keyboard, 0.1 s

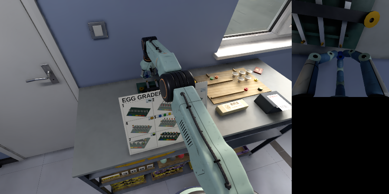R 8 602 737, -4 98 19, -98 -8 20, 16, tips 0 -16 145, 14 7 145, -14 7 145. Base. Head -15 48. Camera 704, 0 74 67, 100 0 0

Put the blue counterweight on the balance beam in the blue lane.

> f7 x15
